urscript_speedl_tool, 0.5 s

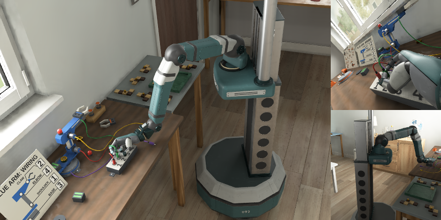R -327 1124 1146, -31 29 -91, -95 -2 32, 1, tips 19 36 106, 19 58 108, 7 45 63. Base. Camera 1896, -6 61 79, 100 9 0

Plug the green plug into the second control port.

speedl(in_tool([0.018, 0.002, -0.006, 0.00, 0.00, 0.00]), a=5)
rq_move(255)
set_thumb([0.001, 0.001, -0.002])
set_index([0.000, 0.000, 0.000])
set_middle([0.000, 0.000, 0.000])
set_base([0.000, 0.000, 0.000])
